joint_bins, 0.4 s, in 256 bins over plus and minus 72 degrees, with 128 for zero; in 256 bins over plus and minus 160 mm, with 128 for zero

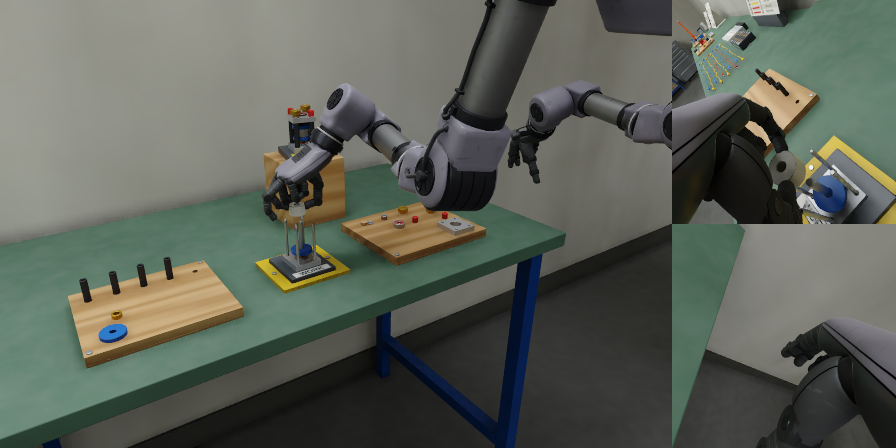R joints 20 0 75 163 55 -172, 612 -204 945, 4 -22 -97, 99 -12 7, 96, tips 15 -12 123, 26 105 124, 5 106 125, -16 106 122, -40 102 103. L joints 9 9 88 -29 -95 86, 443 435 985, 0 0 -100, 0 -100 0, 14, tips 15 -26 108, 23 -66 110, 5 -44 63, -16 -99 112, -28 -40 51. Torso joints 644. Base. Camera -494 620 1365, 88 -25 -40, -28 -96 -3

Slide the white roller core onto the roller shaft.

128 128 128 128 128 128 255 128 128 128 128 128 128 128 128 128 128 128 128 128 128 128 129 126 125 126 129 129 0 128 128 128 128 128 128 128 128 128 128 128 128 128 128 128 128 128 128 128
